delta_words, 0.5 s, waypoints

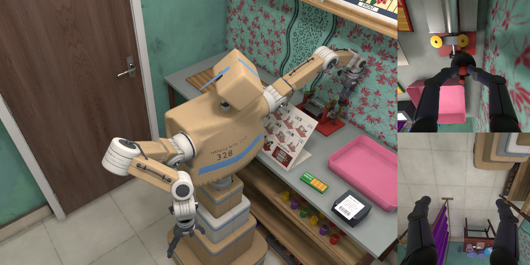R -60 1116 588, 0 100 0, 80 0 60, 126, tips 0 -74 146, 0 74 147. L 779 1137 1439, 1 100 1, 81 -1 59, 11, tips 0 13 144, 0 -15 146. Base. Camera 1345, -1 69 72, 100 2 0

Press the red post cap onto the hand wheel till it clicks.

R right 1 up 1 away 1 tipaway 0 L right 1 up 4 tipaway 0 close 11t500477487i500536478 B500500500
